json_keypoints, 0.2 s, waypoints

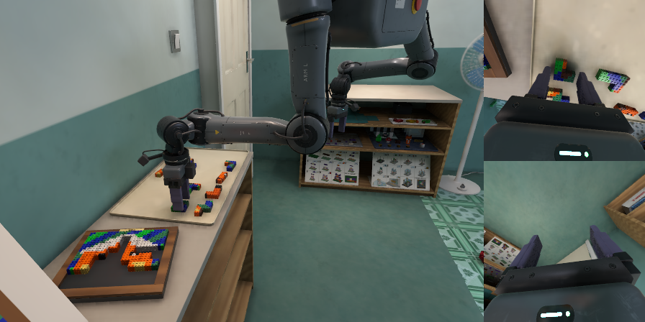R 267 -379 29, 0 0 -100, 0 100 0, 94. L 263 457 31, 0 0 -100, 63 -78 0, 51. Base. Camera -403 839 481, 67 -62 -40, -69 -72 -2
{"right": {"points": [266.6, -379.1, 149.3, 266.7, -436.2, 29.4, 266.7, -322.2, 29.3]}, "left": {"points": [262.6, 457.5, 151.2, 285.7, 429.8, 31.3, 240.5, 485.2, 31.1]}, "base": [0.0, 0.0, 0.000]}

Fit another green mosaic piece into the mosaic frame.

{"right": {"points": [266.3, -378.9, 149.2, 266.3, -436.0, 29.2, 266.4, -322.0, 29.2]}, "left": {"points": [262.6, 457.1, 145.3, 285.6, 429.7, 25.3, 240.4, 485.1, 25.3]}}
